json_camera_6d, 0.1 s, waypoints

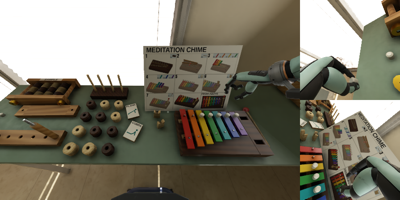R 303 -22 386, 0 64 77, -57 -63 53, 13, tips 13 21 105, 13 57 106, 5 37 62. L -806 104 438, 0 64 76, 70 55 -46, 3, tips 13 -28 104, 14 -51 105, 5 -37 53. Base. Head 0 34. Camera 1234, 0 -64 -77
{"right": {"position": [0.303, -0.022, 0.386], "rotation": [-0.822, 0.436, -0.366, -0.569, -0.631, 0.528], "gripper": 0.013, "thumb": [0.013, 0.021, 0.105], "index": [0.013, 0.057, 0.106], "middle": [0.005, 0.037, 0.062]}, "left": {"position": [-0.806, 0.104, 0.438], "rotation": [0.717, -0.531, 0.451, 0.697, 0.549, -0.461], "gripper": 0.003, "thumb": [0.013, -0.028, 0.104], "index": [0.014, -0.051, 0.105], "middle": [0.005, -0.037, 0.053]}, "base": [0.000, 0.000, 0.000], "head": [0.001, 0.590]}

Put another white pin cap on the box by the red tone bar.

{"right": {"position": [0.304, -0.021, 0.386], "rotation": [-0.822, 0.435, -0.367, -0.569, -0.632, 0.526], "gripper": 0.014, "thumb": [0.013, 0.021, 0.105], "index": [0.013, 0.057, 0.106], "middle": [0.005, 0.037, 0.061]}, "left": {"position": [-0.798, 0.086, 0.418], "rotation": [0.721, -0.532, 0.444, 0.693, 0.554, -0.461], "gripper": 0.001, "thumb": [0.014, -0.039, 0.101], "index": [0.015, -0.040, 0.102], "middle": [0.005, -0.038, 0.053]}, "base": [0.000, 0.001, 0.000], "head": [0.002, 0.589]}
